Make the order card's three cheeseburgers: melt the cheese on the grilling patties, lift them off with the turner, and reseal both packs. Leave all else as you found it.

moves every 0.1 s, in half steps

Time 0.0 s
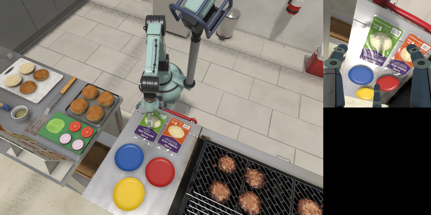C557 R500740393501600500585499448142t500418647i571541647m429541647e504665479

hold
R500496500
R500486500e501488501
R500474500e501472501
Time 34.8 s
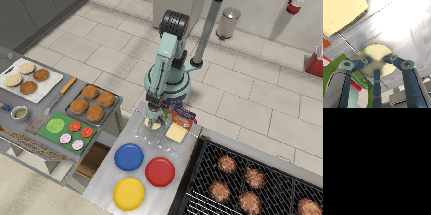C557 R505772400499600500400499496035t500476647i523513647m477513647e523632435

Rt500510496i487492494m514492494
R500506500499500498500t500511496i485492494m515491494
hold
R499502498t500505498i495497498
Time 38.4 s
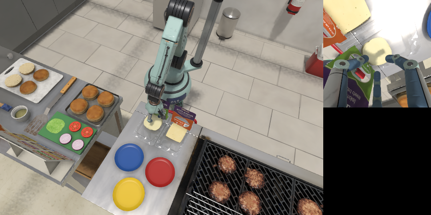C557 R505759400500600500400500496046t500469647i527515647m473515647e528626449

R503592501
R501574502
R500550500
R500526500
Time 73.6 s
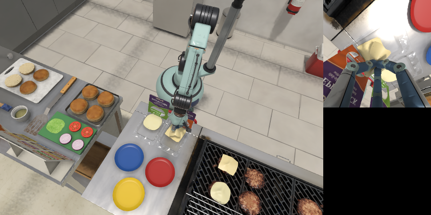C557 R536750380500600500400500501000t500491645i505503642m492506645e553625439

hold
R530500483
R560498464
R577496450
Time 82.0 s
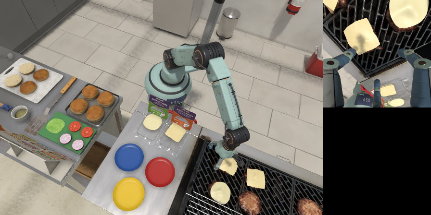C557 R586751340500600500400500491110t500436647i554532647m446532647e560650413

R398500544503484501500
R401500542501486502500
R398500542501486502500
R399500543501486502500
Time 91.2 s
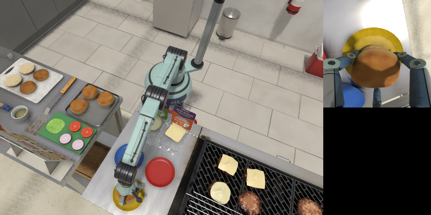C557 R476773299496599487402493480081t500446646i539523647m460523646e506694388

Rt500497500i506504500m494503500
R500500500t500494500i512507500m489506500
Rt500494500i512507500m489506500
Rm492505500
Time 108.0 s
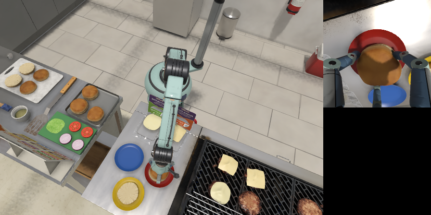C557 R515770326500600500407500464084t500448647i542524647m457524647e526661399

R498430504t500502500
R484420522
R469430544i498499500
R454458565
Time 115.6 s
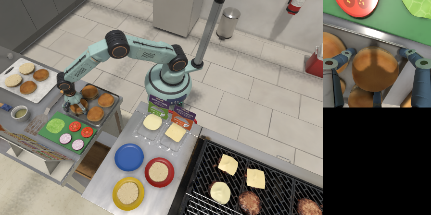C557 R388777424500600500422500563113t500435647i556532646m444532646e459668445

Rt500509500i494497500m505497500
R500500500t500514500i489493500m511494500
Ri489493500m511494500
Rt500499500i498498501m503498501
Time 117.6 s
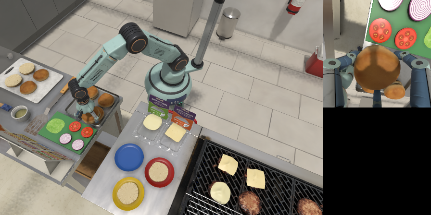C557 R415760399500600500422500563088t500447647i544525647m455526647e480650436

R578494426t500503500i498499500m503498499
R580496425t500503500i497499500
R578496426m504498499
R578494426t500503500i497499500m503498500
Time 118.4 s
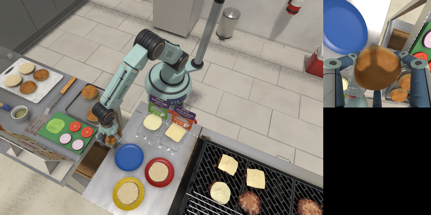C557 R450757367500600500422500563082t500450646i541524647m457525647e498647422

R578496426m501499500
R578496426
R578508429
R569524434
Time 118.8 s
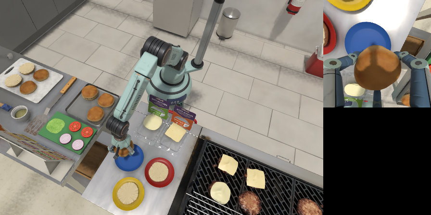C557 R469758350500600500422500563082t500450646i542524647m457525647e505649415

R546554456
R520576480t500501500
R504572495
R500552500
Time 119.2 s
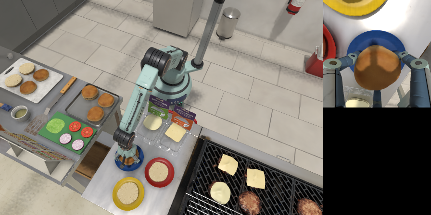C557 R473771345500600500422500563082t500450646i542524647m457525647e506657408

R499528503t500498500i502501500m498501500
Rt500493500i507504500m493503500
Rt500490500i510506500m491505500
R500500500t500491500i510506500m492504500
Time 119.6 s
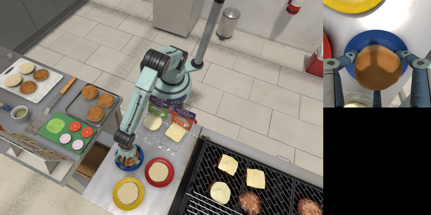C557 R473775346500600500422500563098t500442647i549528647m451529647e505658407

Ri506503500
hold
hold
Ri501501500
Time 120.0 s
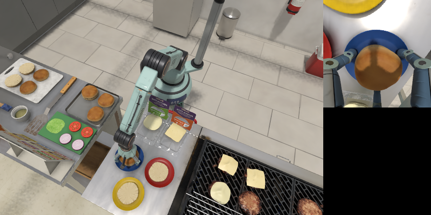C557 R473775346500600500422500563105t500439647i552530647m447530647e505658407

hold
hold
Ri502501499
hold
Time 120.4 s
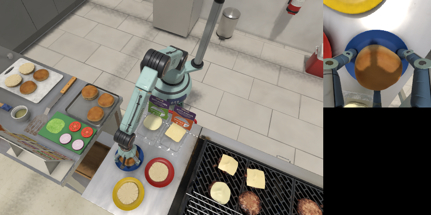C557 R473775346500600500422500563106t500439647i552530647m447530647e505658407

hold
R500484500
R503470501t500507500i495497500m505497500
R503476501t500511500m509495500
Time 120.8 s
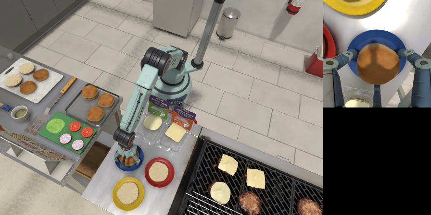C557 R473771346500600500422500563101t500442647i551530646m449529647e506657408

Rm504498500
Rt500501500i495497501m504498500
Ri495497501m503498500
Rt500498500
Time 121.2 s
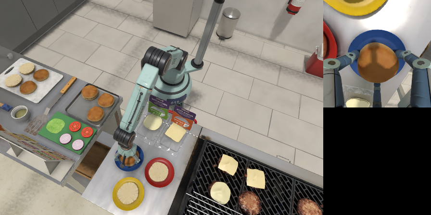C557 R474770346500600500422500563092t500446647i547527647m453527647e506656408

Rt500502500m503498500
Rt500504500
Rt500502500i497498500m504498500
Rt500501500i496498500
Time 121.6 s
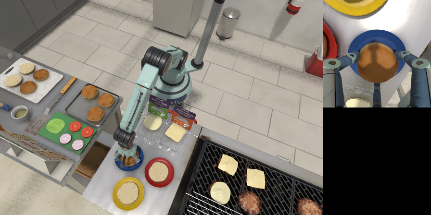C557 R474770346500600500422500563088t500448647i545526647m455526647e506656408

Rt500501500m504498500
Rt500502500
Ri496498500m503498500
hold
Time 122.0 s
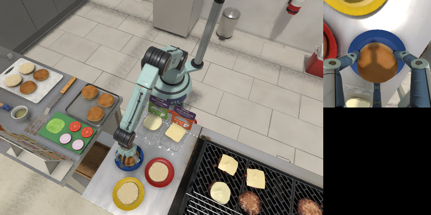C557 R474770346500600500422500563085t500448647i544525647m456525647e506656408

Rt500502500m503498500
R500494500m504499500
R498462501t500503500
R495428503
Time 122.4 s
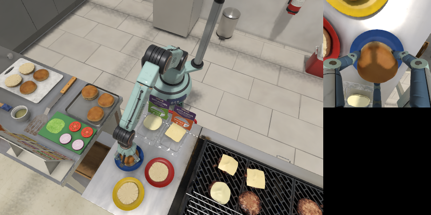C557 R473765346500600500422500563083t500449647i543524647m458524647e507655409

R478420521t500502500
R456432543
R435462561m502499500
R423490573t500501500m501499500
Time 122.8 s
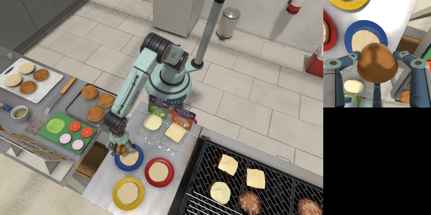C557 R462753356500600499422501563083t500450647i543524647m458524647e505647418

R418504576
R420504575
R420504575
R418504576
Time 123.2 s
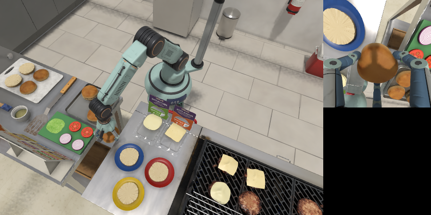C557 R445754372500600499422501563083t500450647i543524647m458524647e497646425

R418504579
R419504578
R419504578
R420504575
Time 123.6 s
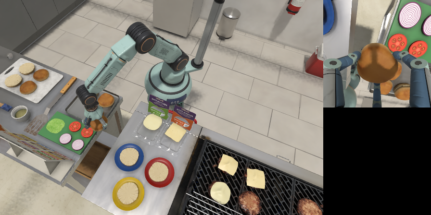C557 R427755389501600499422501563083t500450647i543524647m458524647e488646432

R420504575i499500500
R420504575
R420504575
R418502576
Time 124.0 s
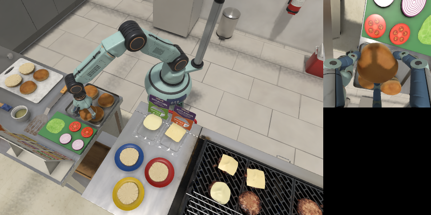C557 R409756405501600499422501563083t500450647i543524647m458524647e479650438

R418504576
R422508574
R426524569
R435544561
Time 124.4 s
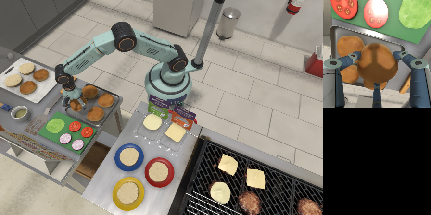C557 R392760421501600499422501563083t500450647i543525647m458524647e468657445

R462566537
R488576510
R500570500
R502554499t500501500
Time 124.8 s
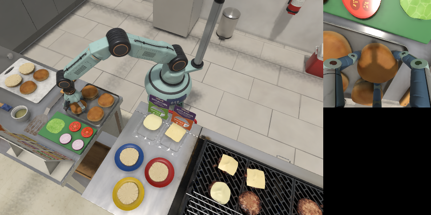C557 R389775424500600500422500563083t500450647i543525647m458524647e461666446

R500528500t500498500i501501500m498501500
Rt500493500i506504500m493504500
Rt500490500i509506500m490506500
Ri509505499m491506499
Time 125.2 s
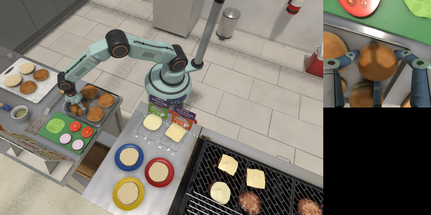C557 R389777424500600500422500563098t500442647i549529647m451528647e460667445

Ri506503499
Rm498502500
Ri501500500
hold
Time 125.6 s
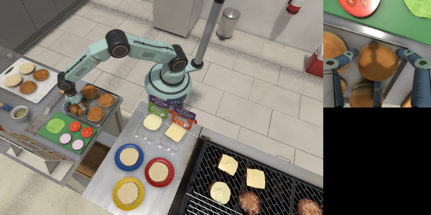C557 R389777424500600500422500563106t500440647i553531646m447531647e460667445

hold
hold
hold
R500464500
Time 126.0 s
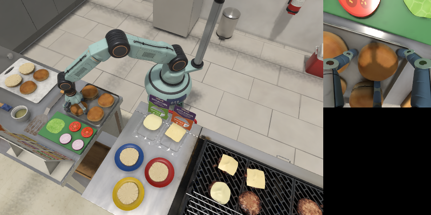C557 R389776424500600500422500563106t500440647i553530647m447531647e460667445

R498430504t500506500i495497500m504497500
R489430516497510499500t500512500i490494500m509494500
R480452527494522499500i490494500m509494500
R471472533493530497500i489494500m509495500
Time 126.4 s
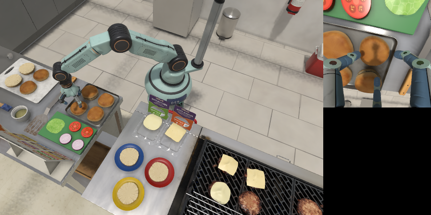C557 R386763428500600497430502571086t500450647i544525647m455526647e462662449

R467486538491534497500t500503500i489494500m510494500
R467494538491536497500t500503500i489494500m510494500
R467494541492536498500t500508500i489494500m511494500
R467496541492536498500t500512500i491495500m510494500
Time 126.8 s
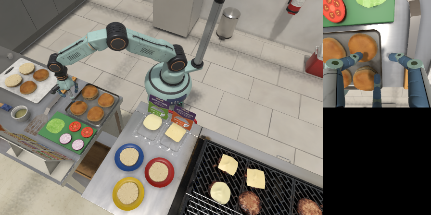C557 R378761436501600490451509587064t500456647i532518647m466519647e458665455

R466494543490536499500t500512500i495498500m505497500
R465494542490536499500t500504500i499499500
R465494542492536498500t500502499i495497499m505497499
R465494542491536497500t500504500i499499500m502499500
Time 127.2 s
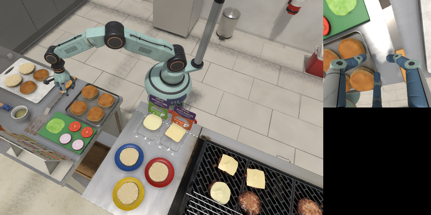C557 R371760445499599483476516596051t500464647i528516646m472516647e454669462

R467496541489536498500t500504499i497498499m504498499
R467494541492536498500
R466494543492538498500t500501500i501501500m499500500
R467494541490536499500m499501500
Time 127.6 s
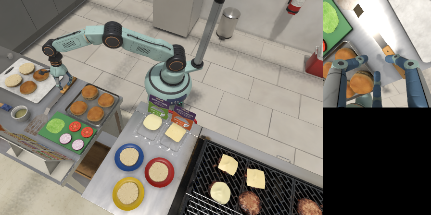C557 R363759454495597477504523597047t500468646i527515646m473515646e451674469

R467494541490536499500
R467494541492536498500
R468496539492534498500
R475496531493528500500
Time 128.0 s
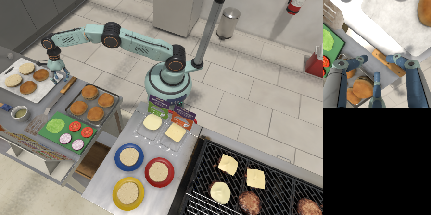C557 R356757462490596472529529591048t500468646i528516646m473516646e448679475

R482496521494520499500
R490498511497510499500
R494500506
R498500501
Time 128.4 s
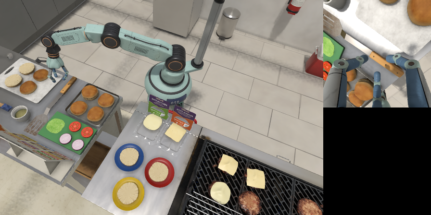C557 R354757464489595471535531588048t500468646i528516646m473516646e447682477

hold
hold
R506530484508500497500
R511558469513500494500
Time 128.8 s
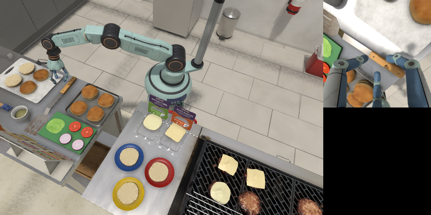C557 R355761462490596475535527590048t500468646i528516646m473516646e447682476

R512570464516500495500
R510568467516500495500
R507560481511500495500
R503546498
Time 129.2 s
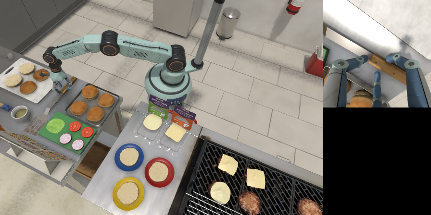C557 R357775457494598484536517592048t500468646i528516646m473516646e445688470

R511526528
R523510559
R533500577
R534500583t500502500
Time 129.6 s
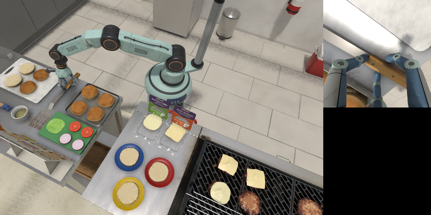C557 R362777470493598483536518592049t500466647i528516646m473516646e446683475

R532500584t500503499
R530500580
R528500570
R522500557500498500500t500498500i503502500m496502500
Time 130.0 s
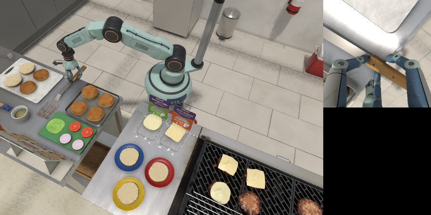C557 R368777484493598483536518591048t500468646i528516646m473516646e449677483

R514496534488498503500t500497500
R506490513477500508500t500496500
R504492509470500512500
R506502513464500514500i501500500
